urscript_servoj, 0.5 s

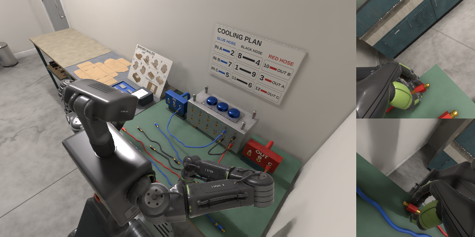R joints 95 40 -127 131 -76 73 75, 201 -197 15, 7 -7 -99, -99 -13 -6, 18, tips 14 32 124, 23 64 125, 5 64 124, -10 41 56, -22 42 51. L joints 96 82 -126 128 -90 94 41, 200 382 15, 7 7 -100, 99 -13 6, 10, tips 15 -35 124, 25 -60 126, 6 -59 124, -10 -42 56, -22 -42 51. Torso joints 447. Base. Camera -85 -413 922, 52 49 -70, 70 -72 2
servoj([1.6563, 0.7041, -2.2140, 2.2939, -1.3218, 1.2662, 1.3121]) # right
rq_move(208) # right
set_thumb([0.014, 0.032, 0.124]) # right
set_index([0.023, 0.064, 0.125]) # right
set_middle([0.005, 0.064, 0.124]) # right
set_ring([-0.010, 0.041, 0.056]) # right
set_little([-0.022, 0.042, 0.051]) # right
servoj([1.6673, 1.4225, -2.1948, 2.2291, -1.5637, 1.6444, 0.7098]) # left
rq_move(230) # left
set_thumb([0.015, -0.035, 0.124]) # left
set_index([0.025, -0.060, 0.126]) # left
set_middle([0.006, -0.059, 0.124]) # left
set_ring([-0.010, -0.042, 0.056]) # left
set_little([-0.022, -0.042, 0.051]) # left
set_torso([0.447])
set_base([0.000, 0.000, 0.0000])

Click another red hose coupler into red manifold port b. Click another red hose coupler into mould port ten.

servoj([1.6569, 0.7034, -2.2131, 2.2949, -1.3206, 1.2664, 1.3133]) # right
rq_move(163) # right
set_thumb([0.015, 0.024, 0.125]) # right
set_index([0.024, 0.073, 0.125]) # right
set_middle([0.006, 0.074, 0.125]) # right
set_ring([-0.010, 0.040, 0.064]) # right
set_little([-0.022, 0.040, 0.058]) # right
servoj([1.6627, 1.4192, -2.1977, 2.2233, -1.5699, 1.6340, 0.7074]) # left
rq_move(255) # left
set_thumb([0.019, -0.063, 0.112]) # left
set_index([0.021, -0.044, 0.120]) # left
set_middle([0.005, -0.046, 0.119]) # left
set_ring([-0.011, -0.042, 0.057]) # left
set_little([-0.021, -0.041, 0.051]) # left
